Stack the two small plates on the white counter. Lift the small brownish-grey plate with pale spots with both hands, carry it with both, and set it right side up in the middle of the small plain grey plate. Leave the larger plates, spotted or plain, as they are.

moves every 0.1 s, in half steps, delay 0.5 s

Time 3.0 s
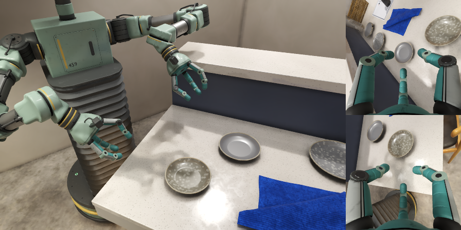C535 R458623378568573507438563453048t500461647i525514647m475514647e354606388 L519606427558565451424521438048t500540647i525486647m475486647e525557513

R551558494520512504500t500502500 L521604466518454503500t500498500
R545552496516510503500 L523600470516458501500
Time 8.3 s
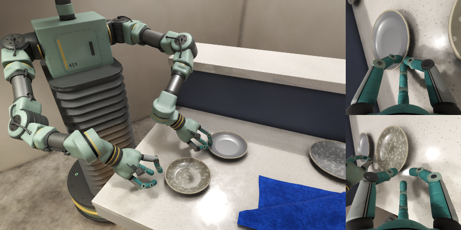C535 R480649374565574518429568480030t500477646i520511647m480511647e380612397 L525658419569572499463535414000t500507645i510495646m496498645e508578474

Re509502507 L451496516
L469498509
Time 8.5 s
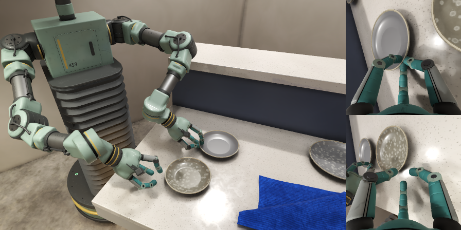C535 R480649374565574518429568480030t500477646i520511647m480511647e380612397 L517658421569572497460535415000t500507645i510495646m496498645e507576473

hold
hold
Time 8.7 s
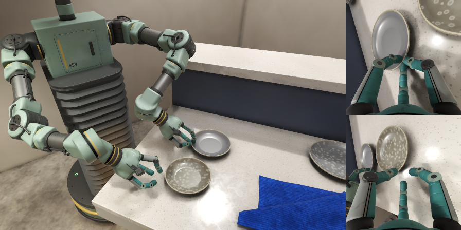C535 R480649374565574518429568480030t500477646i520511647m480511647e380612397 L510658423569572495458535416000t500507645i510495646m496498645e505574471

L498496502500500500500
hold
